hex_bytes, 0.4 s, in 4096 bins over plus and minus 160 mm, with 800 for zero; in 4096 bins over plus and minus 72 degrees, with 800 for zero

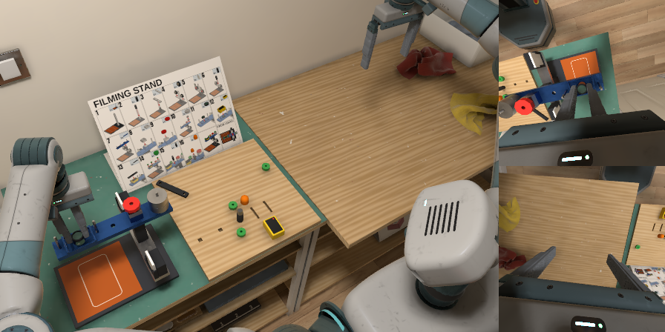R 400 775 1062, 0 100 0, -90 0 -44, 128. L -372 884 539, 0 100 -1, -90 0 -43, 26. Camera 1123, 1 76 64, 100 -2 0

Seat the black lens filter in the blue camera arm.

8008008008008008000007F77FE870800800800FFB
